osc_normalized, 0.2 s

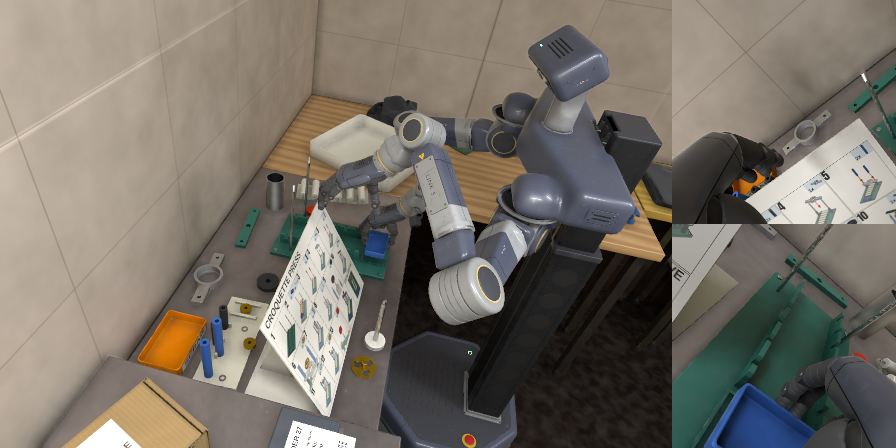R 371 -5 855, 0 0 -100, 100 1 0, 53, tips 15 12 124, 24 80 125, 6 80 126, -10 42 56, -22 42 51. L 437 230 1142, 0 0 -100, -100 0 0, 96, tips 15 12 123, 21 -106 124, 4 -106 125, -13 -107 122, -28 -104 102. Base. Camera 343 1035 1744, 12 -77 -63, -97 -23 10

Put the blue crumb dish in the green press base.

[-0.001, 0.004, -0.016, 0.000, 0.000, 0.000, 0.20, 0.000, 0.000, 0.000, 0.000, 0.000, 0.000, 0.000, 0.000, 0.000, 0.000, 0.000, 0.000, 0.000, 0.000, 0.000, -0.001, -0.002, 0.001, 0.000, 0.000, 0.000, -1.00, 0.000, 0.000, 0.000, 0.000, 0.000, 0.000, 0.000, 0.000, 0.000, 0.000, 0.000, 0.000, 0.000, 0.000, 0.000, 0.000, 0.000, 0.000]
